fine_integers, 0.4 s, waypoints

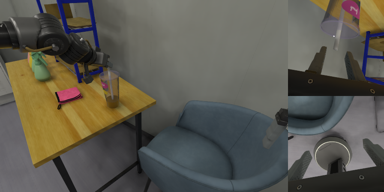R 361 -290 994, 8 -3 -100, -31 -95 0, 110. L 763 232 989, 80 -17 -57, 20 98 0, 40. Head 5 34. Camera 139 8 1258, 82 7 -56, 9 -100 0
36117,-29037,99392,30851,-4882,1357,11000,76342,23186,98901,2244,21698,-1181,4014,868,5948

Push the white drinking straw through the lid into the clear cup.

36101,-29044,99399,30853,-4883,1364,11000,73755,23742,105147,2249,21699,-1181,4014,865,5955
